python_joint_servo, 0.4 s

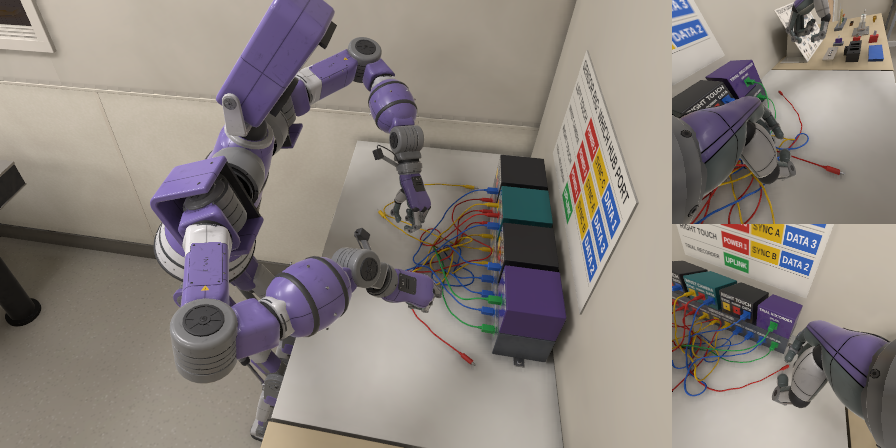R joints 131 75 -117 132 -120 45 -107, 447 -179 193, 2 34 -94, 100 6 5, 12, tips 17 28 107, 17 66 108, 7 43 74, -10 40 66. L joints 120 60 -115 123 93 -33 16, 396 92 134, -24 -22 -95, -68 73 1, 10, tips 17 -29 106, 17 -65 108, 6 -43 74, -10 -40 66. Torso joints 470. Base. Camera 446 -852 1041, -17 70 -69, 98 20 -3
right.servo_j([2.292, 1.302, -2.045, 2.302, -2.095, 0.780, -1.868])
right.gripper.move(0.012)
right.move_thumb(0.017, 0.028, 0.107)
right.move_index(0.017, 0.066, 0.108)
right.move_middle(0.007, 0.043, 0.074)
right.move_ring(-0.010, 0.040, 0.066)
left.servo_j([2.089, 1.049, -2.010, 2.141, 1.628, -0.572, 0.279])
left.gripper.move(0.010)
left.move_thumb(0.017, -0.029, 0.106)
left.move_index(0.017, -0.065, 0.108)
left.move_middle(0.006, -0.043, 0.074)
left.move_ring(-0.010, -0.040, 0.066)
torso.move(0.470)
base.move(0.000, 0.000, 0.000)

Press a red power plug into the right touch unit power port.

right.servo_j([2.293, 1.302, -2.045, 2.302, -2.095, 0.779, -1.869])
left.servo_j([1.901, 0.889, -1.879, 1.981, 1.997, -0.751, -0.428])
left.move_middle(0.006, -0.044, 0.073)
